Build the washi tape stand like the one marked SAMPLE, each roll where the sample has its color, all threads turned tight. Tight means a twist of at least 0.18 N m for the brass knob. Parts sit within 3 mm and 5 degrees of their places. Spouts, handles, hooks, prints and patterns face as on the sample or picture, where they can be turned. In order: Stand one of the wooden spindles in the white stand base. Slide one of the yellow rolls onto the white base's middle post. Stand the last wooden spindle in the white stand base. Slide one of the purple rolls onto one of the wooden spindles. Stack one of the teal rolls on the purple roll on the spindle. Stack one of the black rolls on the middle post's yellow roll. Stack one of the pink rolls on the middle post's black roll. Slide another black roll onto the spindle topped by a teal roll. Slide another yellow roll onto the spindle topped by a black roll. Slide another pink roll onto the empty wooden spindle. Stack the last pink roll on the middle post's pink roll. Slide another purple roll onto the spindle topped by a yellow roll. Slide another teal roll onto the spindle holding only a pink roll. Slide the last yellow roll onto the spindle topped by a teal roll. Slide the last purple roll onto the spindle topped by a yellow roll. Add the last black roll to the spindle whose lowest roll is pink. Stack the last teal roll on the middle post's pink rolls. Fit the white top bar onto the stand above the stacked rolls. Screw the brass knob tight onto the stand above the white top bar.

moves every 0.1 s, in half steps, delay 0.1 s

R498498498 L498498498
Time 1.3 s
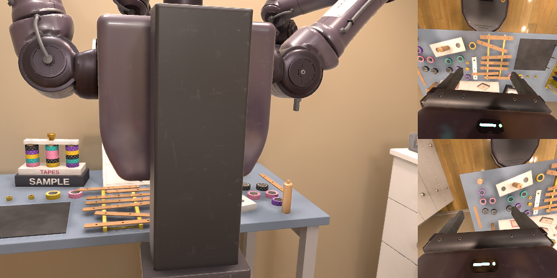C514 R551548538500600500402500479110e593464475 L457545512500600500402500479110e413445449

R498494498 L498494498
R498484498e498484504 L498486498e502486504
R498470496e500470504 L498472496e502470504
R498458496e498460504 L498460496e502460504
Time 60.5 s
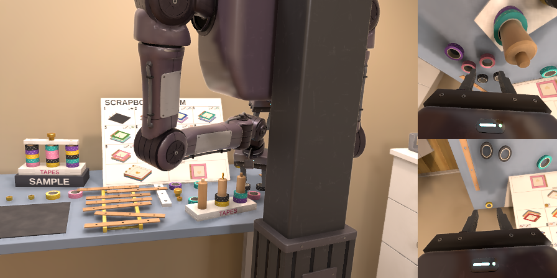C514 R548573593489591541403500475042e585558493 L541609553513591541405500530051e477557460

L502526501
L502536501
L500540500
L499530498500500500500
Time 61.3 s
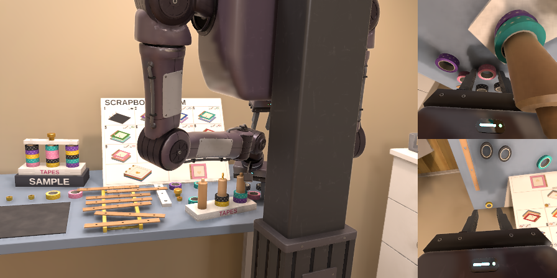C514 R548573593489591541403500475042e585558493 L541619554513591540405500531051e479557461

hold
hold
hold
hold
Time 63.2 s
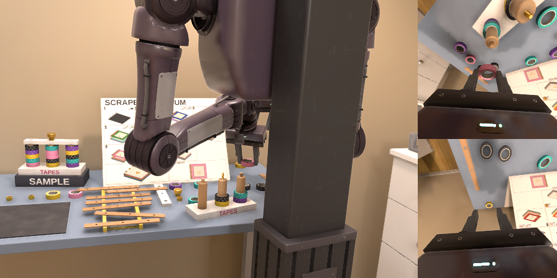C514 R548573593489591541403500475042e585558493 L532589545516591539407500536040e473558453

L433488427500512500500
L437492430500512500500
L450498442500510500500
L464504459499506502500
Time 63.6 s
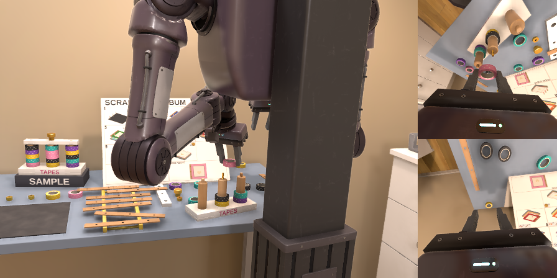C514 R548573593489591541403500475042e585558493 L518586529519591538410501544040e472556430

L480506476
L491506489500502500500
L495504496
hold
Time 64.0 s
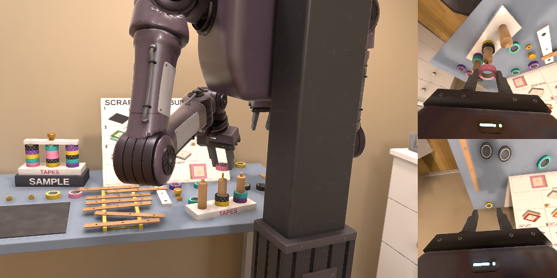C514 R548573593489591541403500475042e585558494 L514588525520591537412500547040e475553420

hold
hold
hold
L501514496
L503526497
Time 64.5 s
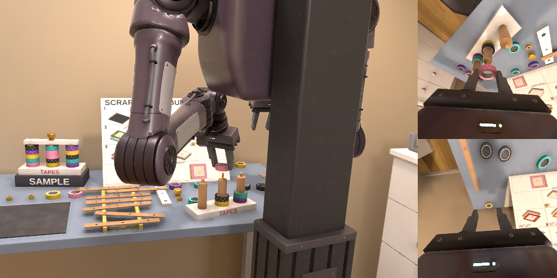C514 R548573593489591541403500475042e585558494 L514588525520591537412500547040e475553420

L502532499502500501500
L501538498
L501544498
L501546498
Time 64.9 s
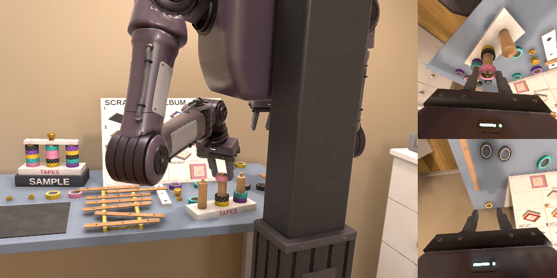C514 R548573593489591541403500475042e585558494 L514596525520591538412500547040e472552420

L501544498
L501538498
L501526498
L501516498500500500511
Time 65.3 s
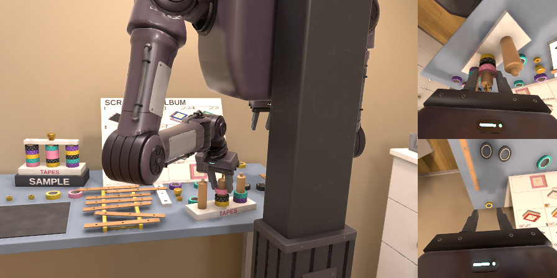C514 R548573593489591541403500475042e585558493 L514606525520591538412500547040e470552420

hold
hold
hold
hold
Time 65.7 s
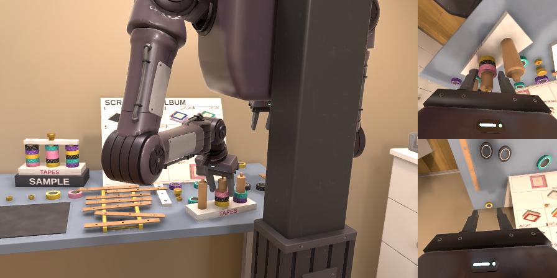C514 R548573593489591541403500475042e585558493 L514607525520591538412500547051e470552421

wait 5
L501500498
hold
hold
R496510493498498499500 L501484498
R490526483496494499503 L501462498
R482548470495488496500 L499434498
R476568460493482496505 L492414500
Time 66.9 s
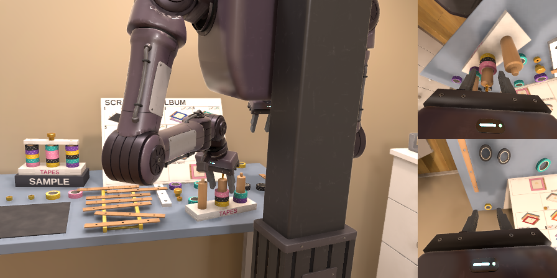C514 R547575592489591539404500473042e586558492 L514603525520591538412500547051e470552420

R471578454490480497500 L466418503495500503500
R468582451488480497500 L438438505493500504500
R468584451489480495500 L414474509488500507500
R471580454491480495503 L398504508485500510500
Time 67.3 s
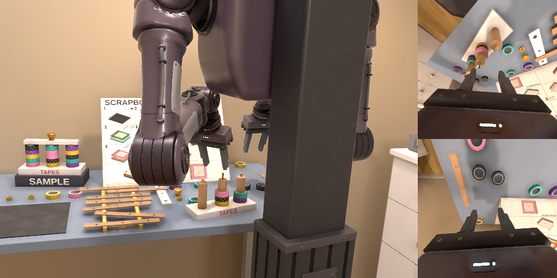C514 R540592582487594531408500460047e588558486 L507586526519592535412500547051e485552419

R477566464492484498500 L393520509483500510500
R481548472494488498500 L391524509483498508503e528512562
R487530480497492497500 L391522511485498508500e494518559
R495514488499496498500 L391522509487500509500e470520556
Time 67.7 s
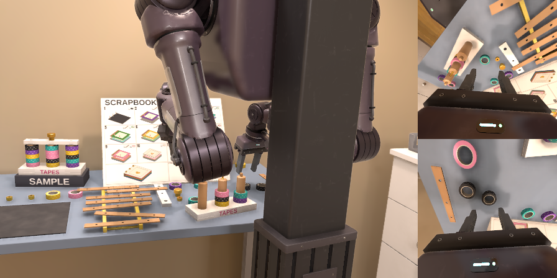C514 R535608574486596523414500449050e590557485 L484589528513596523411500547051e501553430

R498504493 L391522511490500507500e465518557
L391520511490500506500e468514560
L393520511495500505500e470508560
L393522511497500503500
